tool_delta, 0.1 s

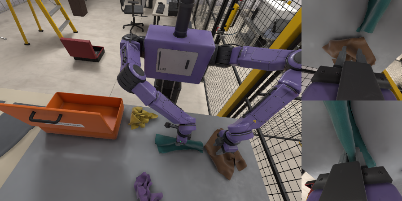R 198 779 318, 0 100 0, -21 0 -98, 25. L 385 707 252, 0 100 0, -2 0 100, 34. Base. Camera 1657, 4 78 62, 100 -4 0

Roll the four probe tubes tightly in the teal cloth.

R498497484501499500495 L500500500 B500500500
